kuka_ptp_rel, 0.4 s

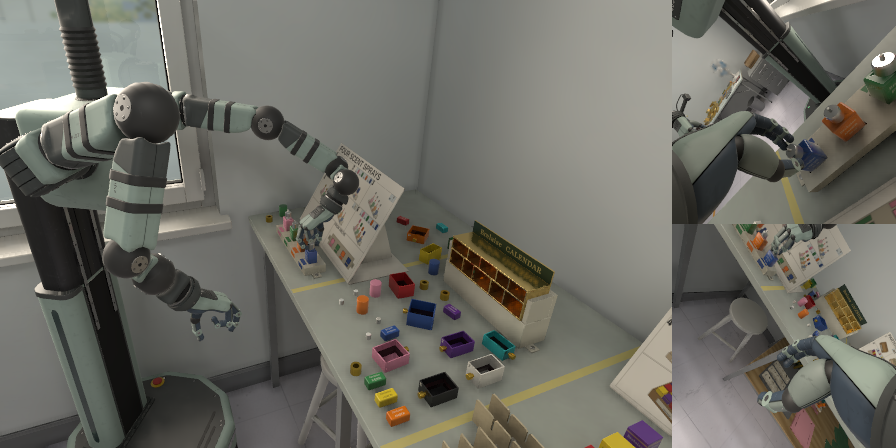R joints 119 10 -30 128 -58 18 -76, 384 -240 100, 0 -1 -100, 74 68 -1, 48, tips 13 9 105, 20 69 105, 6 70 105, -8 33 55. L joints 90 9 5 40 -61 -78 -97, 502 169 82, -1 0 -100, 83 55 -1, 22, tips 12 -22 105, 20 -58 106, 6 -56 105, -9 -36 47. Torso joints 812. Base. Camera 710 -904 708, -11 88 -46, 99 14 2

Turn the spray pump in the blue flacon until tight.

R: PTP_REL {A1 0.00, A2 -0.02, A3 0.01, A4 -0.03, A5 0.02, A6 -0.01, A7 0.06}
R: GRIP(48.4)
L: PTP_REL {A1 13.67, A2 -1.50, A3 -15.90, A4 30.18, A5 5.08, A6 41.67, A7 16.30}
L: GRIP(27.0)
L: SET_thumb({thumb_x -0.1, thumb_y -1.2, thumb_z 0.0})
L: SET_index({index_x 0.2, index_y 1.1, index_z -0.1})
L: SET_ring({ring_x 0.0, ring_y 0.9, ring_z 4.4})
